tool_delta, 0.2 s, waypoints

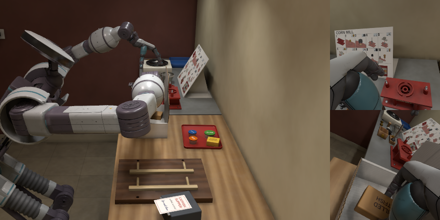R -51 774 1758, 0 100 0, 20 0 98, 33, tips 22 21 153, 22 92 155, 9 56 78. L -69 620 2140, 21 94 -28, -81 1 -59, 119, tips 22 14 152, 30 -130 154, 6 -130 154. Base. Camera 866, 1 40 92, 100 -3 0

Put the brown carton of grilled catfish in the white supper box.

R500500536500500500485t501510499i501492499m500500500 L500500501500499501500 B499500500
